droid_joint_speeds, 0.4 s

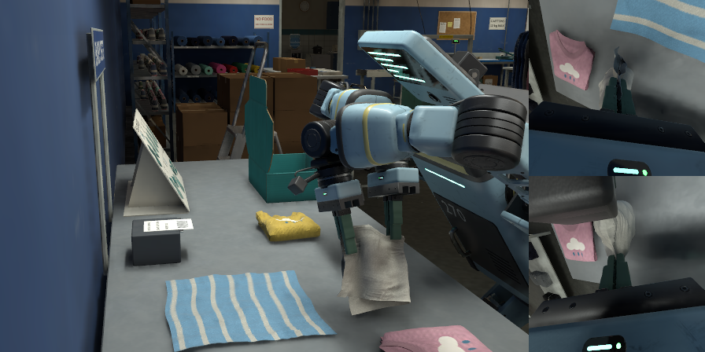R joints 148 -4 -91 93 107 -66 91, 387 184 147, 7 34 -94, 14 -93 -33, 2. L joints 156 29 -115 99 -64 99 66, 483 199 132, -14 32 -94, 5 -94 -33, 3. Torso joints 305. Base. Camera 853 1127 515, -21 -95 -24, -98 22 0

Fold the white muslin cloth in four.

[-0.14, 0.36, -0.07, 0.46, -0.23, 0.27, 0.11, 0.96, -0.11, -0.33, -0.06, -0.12, -0.01, 0.00, 0.15, 0.98, -0.001, 0.000, 0.000, 0.000]
